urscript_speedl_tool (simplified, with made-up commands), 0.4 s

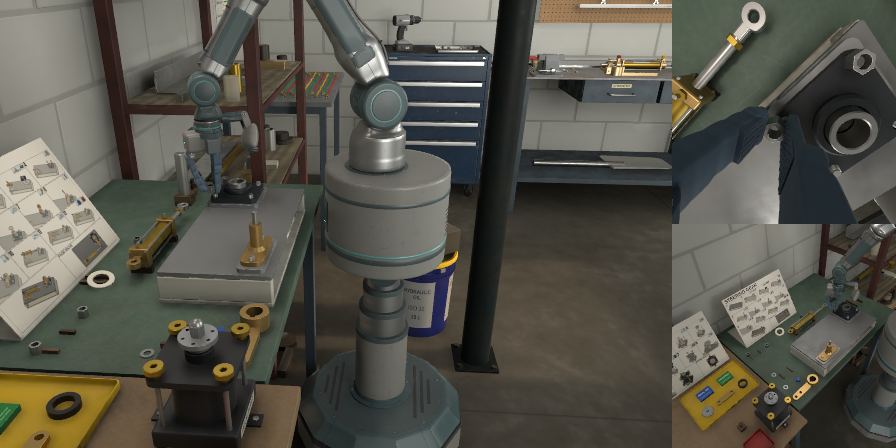R -311 502 1342, 1 100 0, 91 -1 43, 18. Base. Camera 1441, 0 41 91, 100 0 0

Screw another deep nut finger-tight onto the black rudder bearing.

speedl(in_tool([-0.001, 0.019, 0.003, 0.00, 0.00, 0.00]), a=5)
rq_move(255)
set_base([0.000, 0.000, 0.000])
